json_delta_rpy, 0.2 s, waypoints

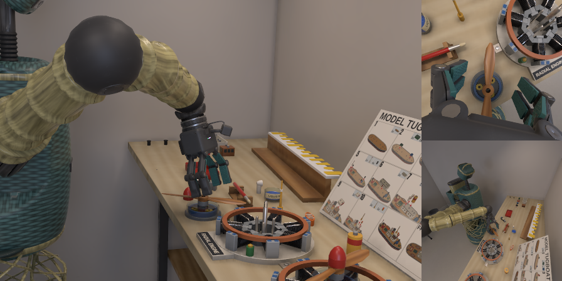R 543 -260 74, 27 -21 -94, -61 -79 0, 98. Camera 287 -1454 457, 20 96 -21, 98 -20 4

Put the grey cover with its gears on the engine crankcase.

{"arm": {"position": {"x": 0.1, "y": -0.4, "z": -11.3}}}
